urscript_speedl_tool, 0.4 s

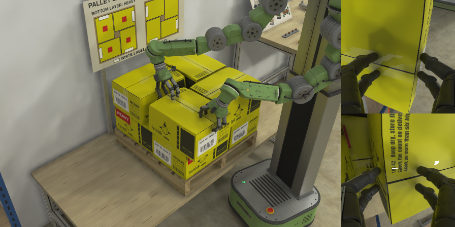R -9 1077 1596, 30 91 -30, 63 -42 -65, 63, tips 19 -38 147, 18 41 146, -18 41 146, -18 -45 147. L 181 1083 1395, -29 91 30, 62 41 -66, 72, tips 20 45 146, 18 -43 147, -18 -42 146, -18 46 146. Base. Camera 1529, 0 60 80, 100 0 0

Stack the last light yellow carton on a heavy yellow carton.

speedl(in_tool([0.001, 0.047, -0.092, -0.01, -0.01, 0.01]), a=5) # right
rq_move(130) # right
set_thumb([0.000, 0.000, 0.000]) # right
set_index([0.000, 0.000, 0.000]) # right
set_middle([0.000, 0.000, 0.000]) # right
set_ring([0.000, 0.000, 0.000]) # right
speedl(in_tool([0.003, -0.034, 0.024, 0.00, 0.00, 0.01]), a=5) # left
rq_move(138) # left
set_thumb([0.000, 0.000, 0.000]) # left
set_index([0.000, 0.016, -0.001]) # left
set_middle([0.000, 0.011, 0.003]) # left
set_ring([0.000, 0.000, 0.000]) # left
set_base([0.000, 0.000, 0.000])
